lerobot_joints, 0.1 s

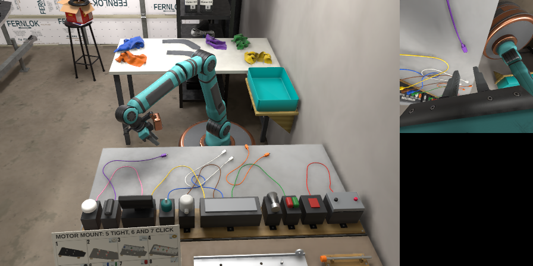R joints 36 13 87 19 107 -144, 611 -312 123, -19 52 -83, -94 -33 0, 32. Camera 1807 1 1209, -76 -6 -65, -9 100 1
{"j1.pos": 35.9, "j2.pos": 13.2, "j3.pos": 87.3, "j4.pos": 19.2, "j5.pos": 107.0, "j6.pos": -144.3, "grip.pos": 29}

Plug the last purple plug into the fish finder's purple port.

{"j1.pos": 33.6, "j2.pos": 12.1, "j3.pos": 90.6, "j4.pos": 16.2, "j5.pos": 106.3, "j6.pos": -150.1, "grip.pos": 29}
